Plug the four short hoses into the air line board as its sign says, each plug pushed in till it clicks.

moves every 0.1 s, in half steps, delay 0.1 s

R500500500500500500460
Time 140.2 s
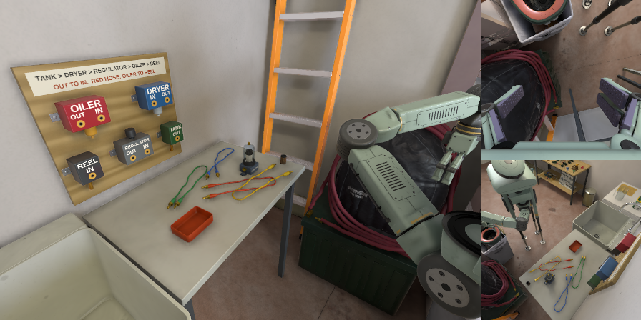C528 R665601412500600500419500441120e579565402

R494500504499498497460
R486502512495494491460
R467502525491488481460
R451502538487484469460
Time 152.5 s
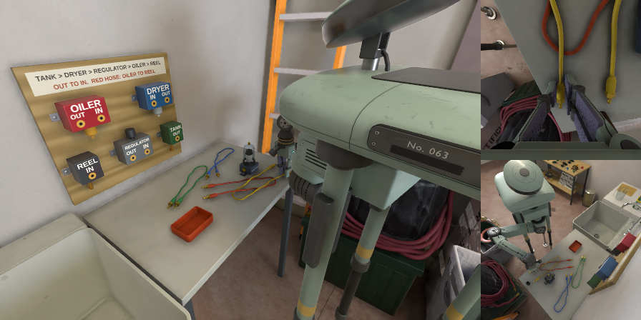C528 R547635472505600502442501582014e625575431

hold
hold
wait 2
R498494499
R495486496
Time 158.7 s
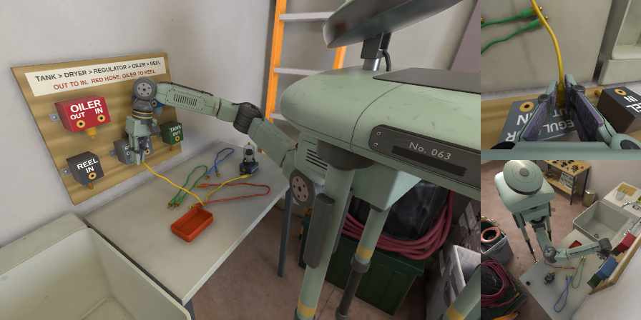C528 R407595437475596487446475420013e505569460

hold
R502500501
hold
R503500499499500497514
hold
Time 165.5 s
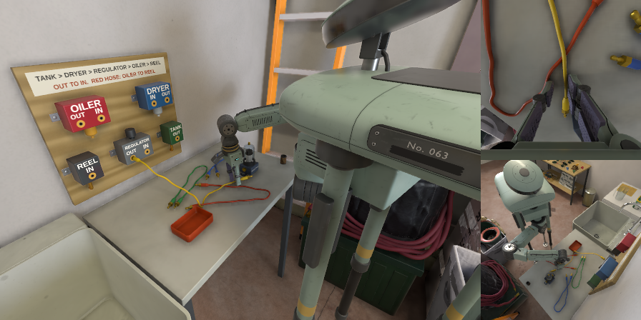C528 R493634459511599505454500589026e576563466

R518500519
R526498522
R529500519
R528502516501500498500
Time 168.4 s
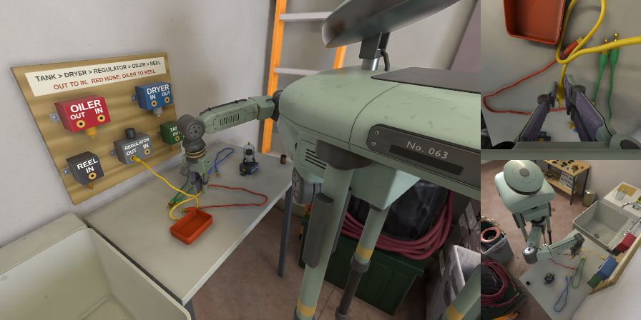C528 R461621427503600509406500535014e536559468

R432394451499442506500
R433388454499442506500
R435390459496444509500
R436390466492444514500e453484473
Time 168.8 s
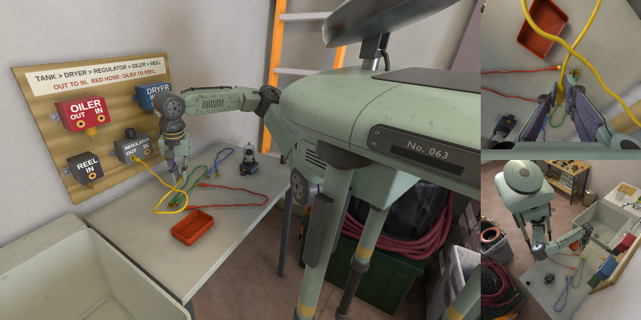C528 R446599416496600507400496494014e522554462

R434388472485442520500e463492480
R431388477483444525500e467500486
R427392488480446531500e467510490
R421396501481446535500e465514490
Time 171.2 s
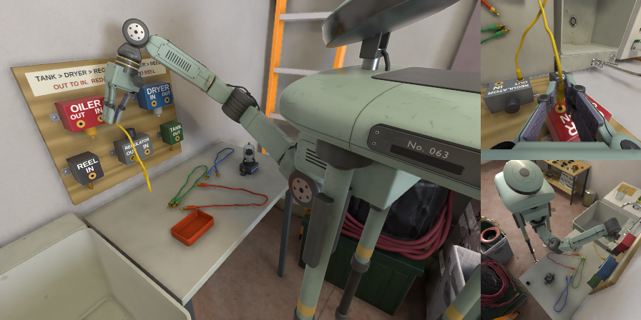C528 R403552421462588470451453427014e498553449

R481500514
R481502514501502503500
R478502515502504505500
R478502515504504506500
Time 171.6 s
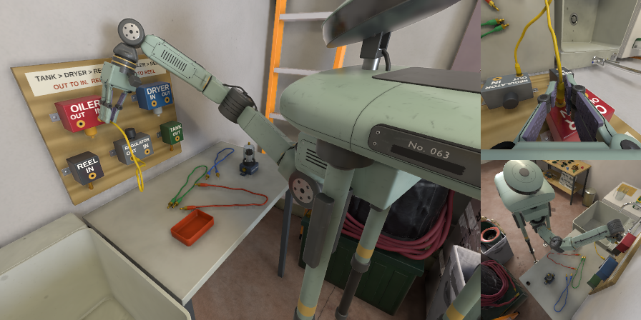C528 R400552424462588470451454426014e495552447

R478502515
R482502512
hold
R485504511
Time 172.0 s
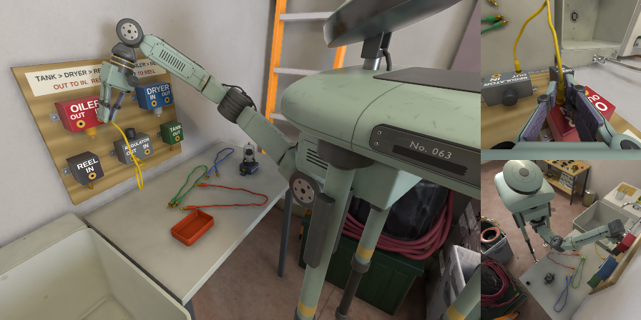C528 R399552424462588471451454426014e494552445

hold
R490504509500502504500
R498502504497500501500
R502502501498500499500
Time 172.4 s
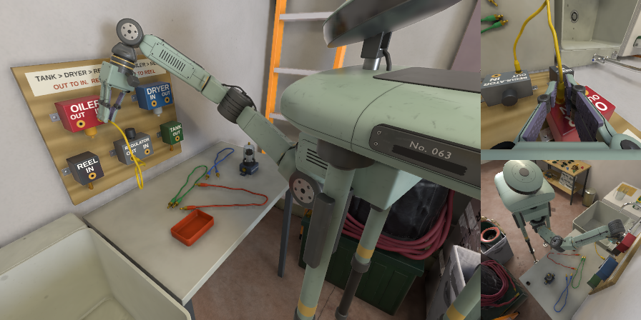C528 R399552424462588471451454426014e494552446

R503500499
R503500499500500500513
hold
hold
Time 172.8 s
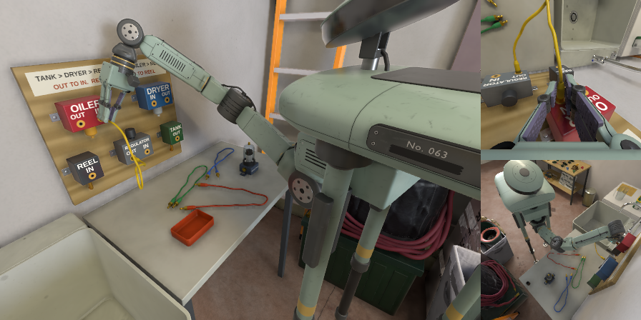C528 R399552424462587470451453426015e494552446

R500500500
hold
hold
R502498501
R506492501
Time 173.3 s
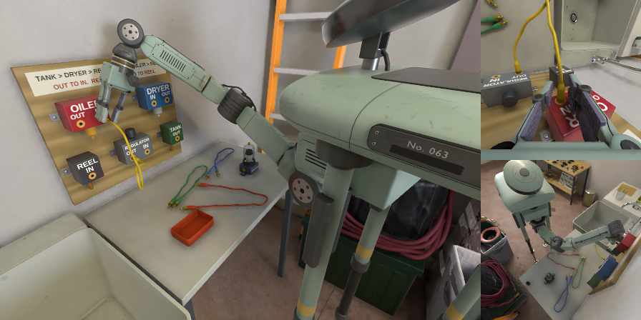C528 R399552424462588470451453426027e494553446

R518484499
R537476494
R561478485500498500500
R585486475504492502500e555506543
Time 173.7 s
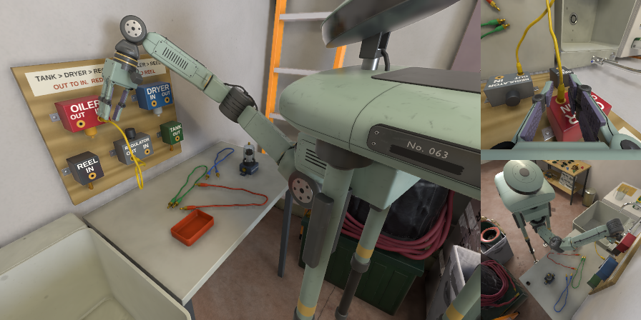C528 R402549424462588470451453426027e497552448

R602504470508486501500e568512551
R613524465513480499500e566522550
R611548469519474495500e561530546
R600572475525470493500e553530538
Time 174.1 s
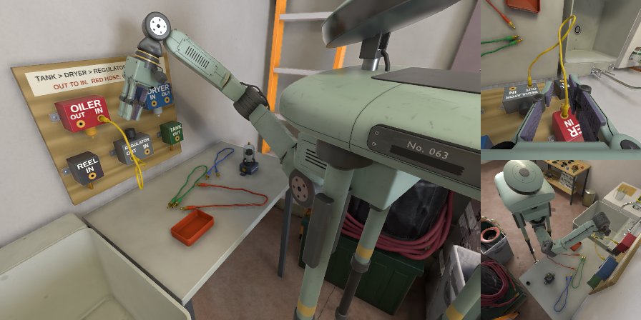C528 R422549418463589472458457420027e509554457

R587594485529468488500e559512530
R572610494533468484500e550508521
R558618501532468481500e544498514
R550624506530468480500e536504513
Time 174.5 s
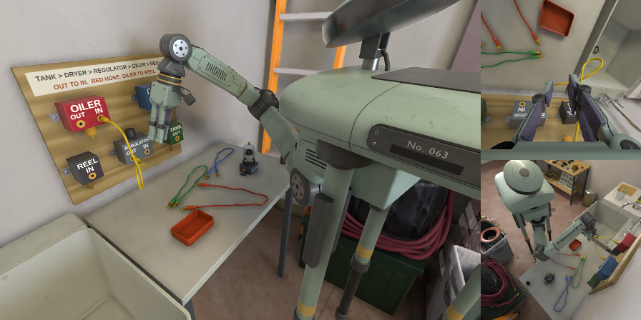C528 R440567415473595484474477406027e521558464

R545624511524468484500e530524517
R545628513516468487500e525554524
R539630515510468491500e529570528
R536626513504470495500e535576526
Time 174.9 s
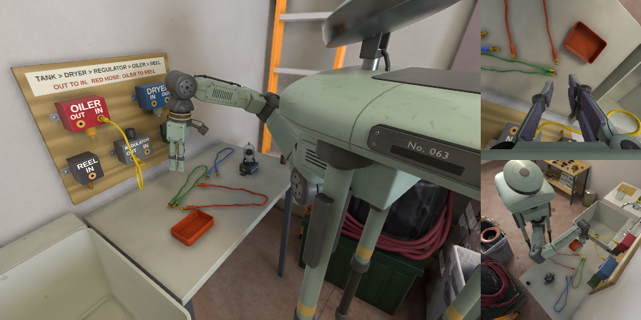C528 R450593417485599497495496400027e528563468

R530616511501474498500e536576522
R521600507500482500500e529564514
R511578505500488500500
R504550502
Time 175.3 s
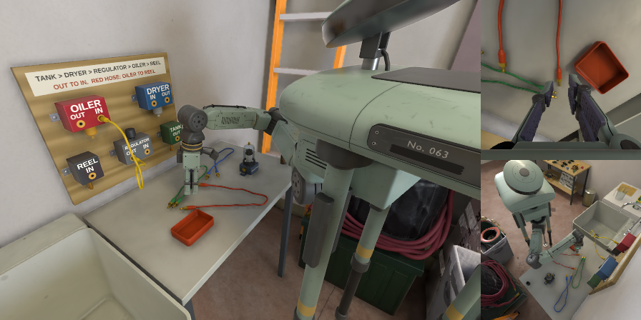C528 R456617419488599497513498401027e535578472

R500526500
hold
R500502500
hold
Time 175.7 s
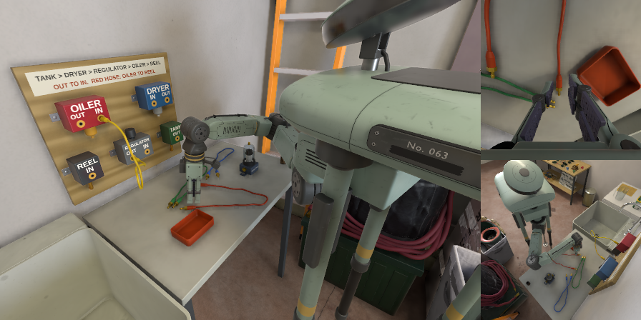C528 R456624419488599497515498401027e536582473

hold
R499508502
R497520503502500501500
R494536504
R495544502502500501500
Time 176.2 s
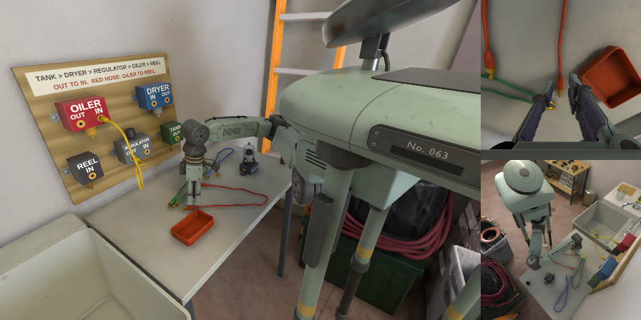C528 R456627419488599497515499401027e536583473

R495542502
R496530500
R498516499
hold
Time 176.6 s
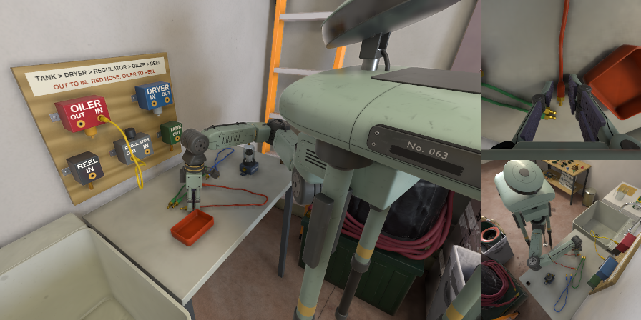C528 R455634420488599498515500401027e535588473

hold
R500500500500500500473
hold
hold
hold
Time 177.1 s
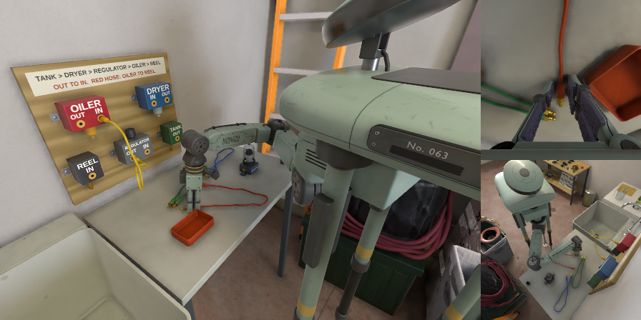C528 R455634420487599498515500401023e535588473

hold
hold
hold
hold
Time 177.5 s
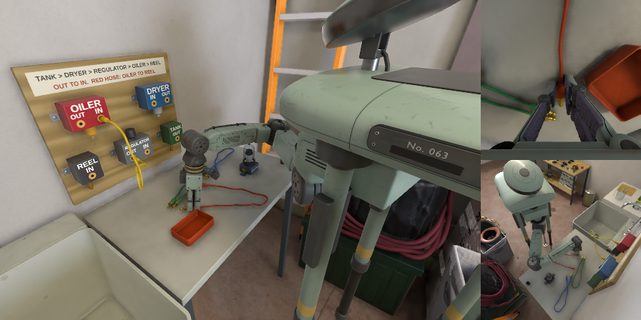C528 R455634420488599498515500401014e535588473

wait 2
R500492500
R500480500e500482500
R500454500503502499500e491462496
R498428499503502497500e485454496
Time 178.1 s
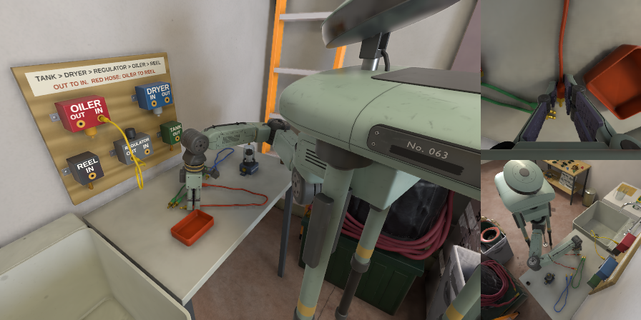C528 R455633420488599498515500401013e535587473

R493404491503504497500e473442491
R487382484505510498500e462418482
R486374472506520496500e460394472
R484372461505530498500e458386460
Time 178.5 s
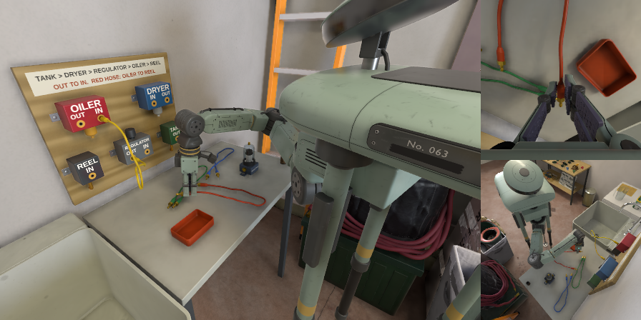C528 R454614418489599501511503401013e530574471

R479370452502538501500e459390454
R477376447498542504500e462406451
R472382444491546507500e469422454
R466386442485546511500e473434456
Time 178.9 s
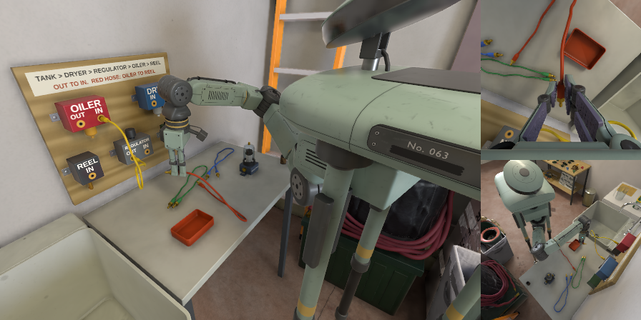C528 R450588409490599506487504401013e522552462

R453390441479546513500e463452458
R442398443477544512500e444476459
R422420449481536509500e425490453
R406444455489528506500
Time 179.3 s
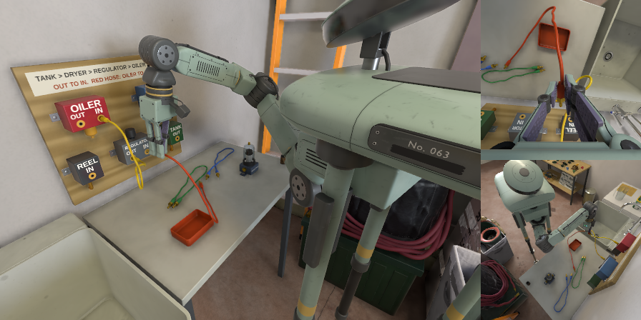C528 R441565397483598497456490411013e514542453

R391478464498518499500
R385512475509510495500
R385550488517504490500
R398578500526502485500
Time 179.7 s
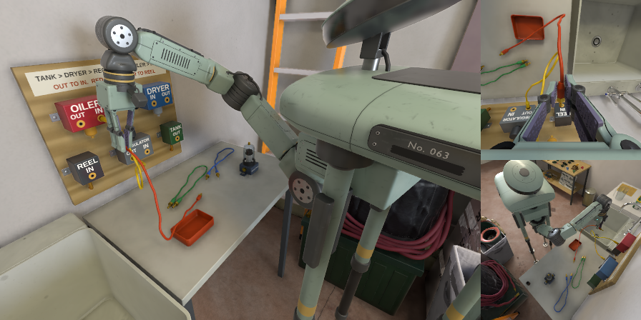C528 R420559389483599496444487418013e496539438

R415602511530500480500e421530425
R430614522533498479500e431538433
R445614537532498481500e446544453
R457604549526498485500e458546471
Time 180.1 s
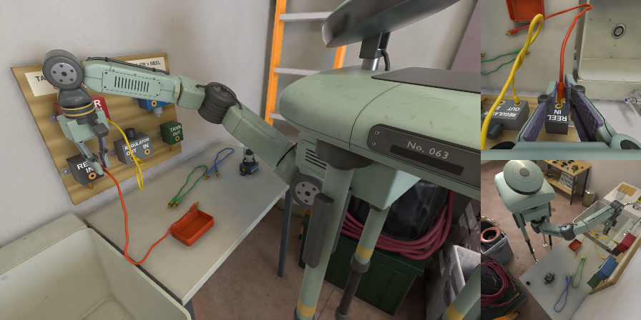C528 R403577390496599515443510419013e480545422

R463582552517498490500e469534480
R464558548509498493500e481524483
R469530537505500498500
R477512523
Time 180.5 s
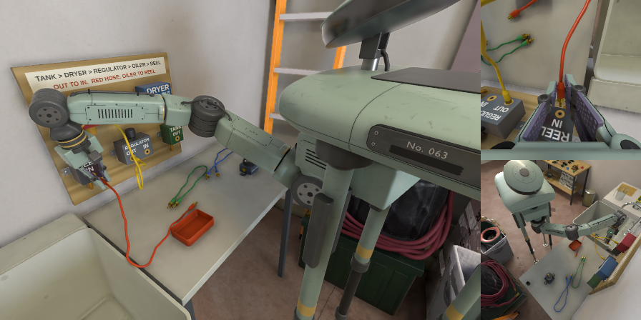C528 R394593399505596527445525421013e473552417

R486502512
hold
hold
hold
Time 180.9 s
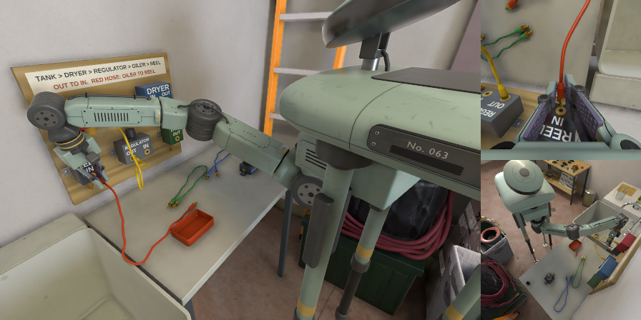C528 R391594402505596528444526421013e472553415

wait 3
R499500502
R495498502499502497500
R491496505
R486498507
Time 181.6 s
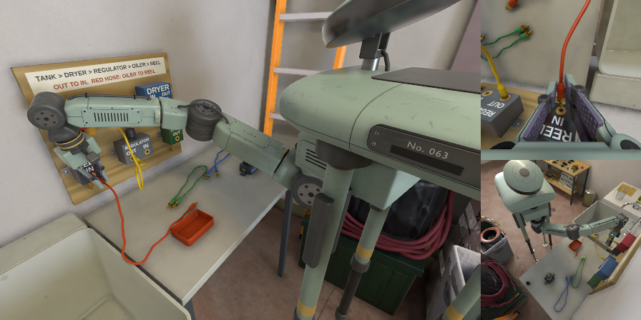C528 R391594403505596528444526421013e471554414

R484500513
R483502514
R483500514
R480502516503498503500
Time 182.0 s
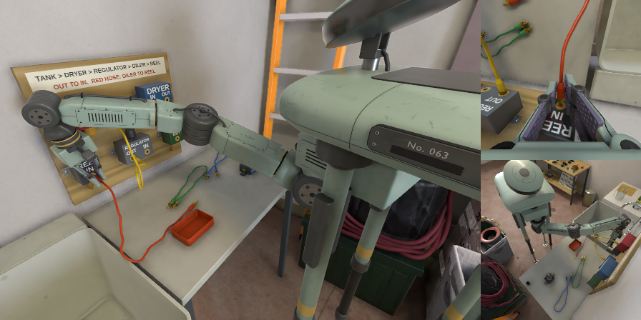C528 R388594404506596528444526421013e469555410

R480502517504498506500
R480502517504498506500
R480502517
R483502514504500506500
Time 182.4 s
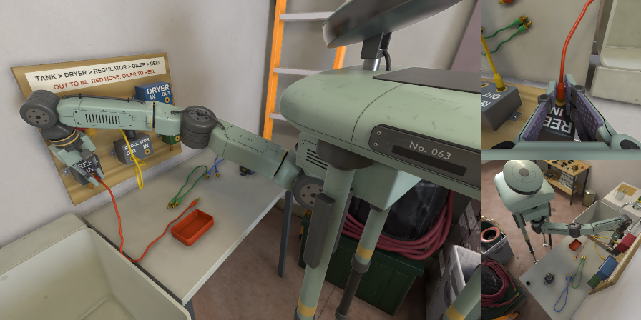C528 R386594406505596528445526421013e468556408

hold
hold
R494502508501500503500
R501500503498502499500
